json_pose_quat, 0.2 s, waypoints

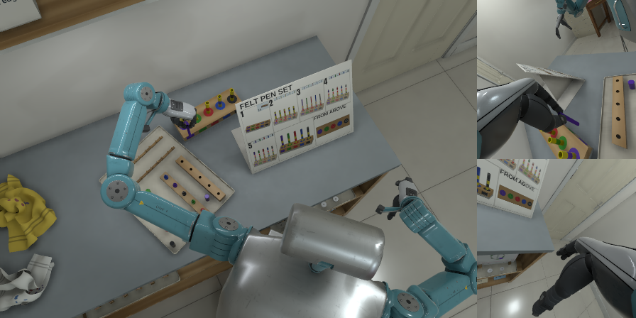R 463 -193 137, 0 1 -100, 100 0 0, 96, tips 15 -12 123, 21 106 124, 4 106 125. L 414 508 198, 3 -4 -100, -49 87 -5, 0, tips 15 -36 124, 16 -55 125, 7 -44 63. Base. Camera -74 121 1384, 35 15 -93, 40 -92 0
{"right": {"position": [0.463, -0.193, 0.137], "rotation": [0.001, -0.707, -0.708, -0.002], "gripper": 0.096, "thumb": [0.015, -0.012, 0.123], "index": [0.021, 0.106, 0.124], "middle": [0.004, 0.106, 0.125]}, "left": {"position": [0.414, 0.508, 0.198], "rotation": [0.007, -0.254, 0.967, -0.024], "gripper": 0.000, "thumb": [0.015, -0.036, 0.124], "index": [0.016, -0.055, 0.125], "middle": [0.007, -0.044, 0.063]}, "base": [0.000, 0.000, 0.000]}

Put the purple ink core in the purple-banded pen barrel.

{"left": {"position": [0.449, 0.546, 0.205], "rotation": [0.012, -0.279, 0.960, -0.019], "thumb": [0.016, -0.043, 0.122], "index": [0.017, -0.047, 0.122]}}
